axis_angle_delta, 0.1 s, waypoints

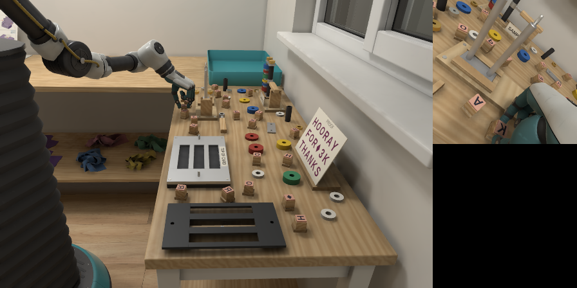R 581 -312 31, 0 0 -100, 53 -85 0, 8, tips 15 29 124, 15 61 125, 6 44 72, -10 40 63, -21 39 57. Base. Camera -396 -936 473, 79 39 -46, 46 -89 2

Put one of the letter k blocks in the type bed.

position: 0.0 0.0 0.4; rotation: -0.12 -0.09 0.99 0.5; gripper: 0.0; thumb: 0.1 1.5 -0.5; index: 0.2 -1.3 -0.4; middle: 0.0 0.0 -0.4; ring: 0.0 0.0 -0.4; little: 0.1 0.0 -0.1
base: 0.0 0.0 0.0
